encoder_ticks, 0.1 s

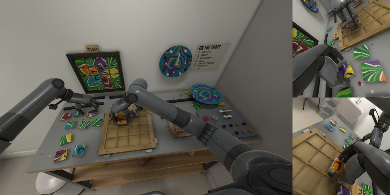R joints 39 27 -40 107 65 -78 -23, 505 43 51, 1 1 -100, 7 100 1, 44, tips 17 13 124, 26 74 125, 6 74 125, -14 43 57. L joints 43 54 -35 85 96 -75 -53, 611 229 36, -1 0 -100, -19 98 1, 60, tips 17 -8 124, 27 -85 124, 6 -84 124, -13 -40 67. Torso joints 588. Base. Camera 131 -17 547, 71 -15 -69, -21 -98 0
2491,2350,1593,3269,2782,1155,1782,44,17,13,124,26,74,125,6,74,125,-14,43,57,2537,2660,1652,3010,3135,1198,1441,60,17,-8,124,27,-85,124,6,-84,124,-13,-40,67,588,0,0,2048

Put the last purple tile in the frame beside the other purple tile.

2482,2348,1585,3261,2777,1167,1768,29,18,25,123,25,67,124,6,67,123,-13,43,57,2530,2650,1647,2997,3128,1208,1427,60,17,-8,124,27,-86,124,6,-85,124,-13,-41,66,588,0,0,2048
